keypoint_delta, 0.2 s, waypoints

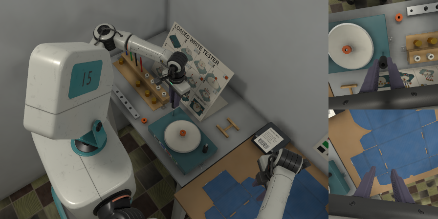R 347 956 305, 0 100 1, 11 1 -99, 40. L 66 1020 724, 0 100 0, -60 0 80, 21. Base. Camera 1997, 2 83 56, 100 -2 0

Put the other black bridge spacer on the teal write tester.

R499499500 L500550500503500496497500504 B500500500
